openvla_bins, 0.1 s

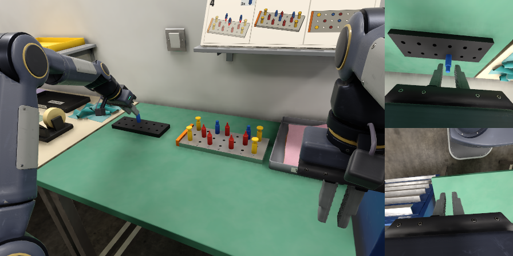R 195 119 329, 6 87 50, -90 -16 40, 13. L -229 -63 907, 30 44 85, -90 -16 40, 24. Base. Camera 451, -7 -87 -49

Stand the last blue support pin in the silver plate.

128 128 128 128 128 128 31 130 131 133 128 128 128 57 128 128 128
